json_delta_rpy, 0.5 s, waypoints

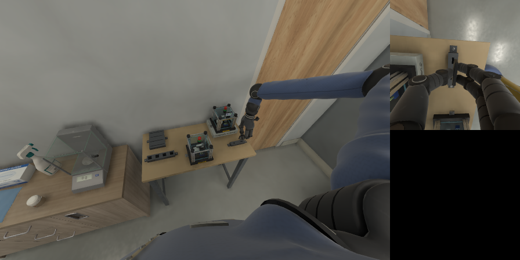R 650 -532 95, -8 0 -100, -100 0 8, 2, tips 0 -13 176, 15 13 177, -15 11 178. Base. Head -14 48. Camera 133 -30 862, 65 -16 -75, -25 -97 -1

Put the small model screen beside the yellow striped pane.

{"arm": {"position": {"x": -18.2, "y": 96.4, "z": 70.2}, "rotation": {"roll": -0.1, "pitch": 0.4, "yaw": 0.0}, "grip": 0.00, "thumb": {"thumb_x": 0.0, "thumb_y": 18.5, "thumb_z": -9.0}, "index": {"index_x": 0.0, "index_y": -13.4, "index_z": -5.9}, "middle": {"middle_x": 0.0, "middle_y": -15.1, "middle_z": -7.3}}, "head": {"pan": 0.1, "tilt": 0.0}}
